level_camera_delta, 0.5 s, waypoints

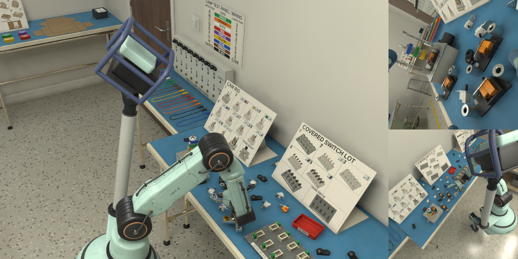R 134 1200 1359, -19 26 95, 4 97 -25, 142, tips 0 -82 146, 71 41 147, -71 41 147. Base. Camera 1284, 0 55 83, 100 1 0

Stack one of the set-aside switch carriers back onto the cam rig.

R493529519499500500499t500500500i500500500m500500500 B500500500
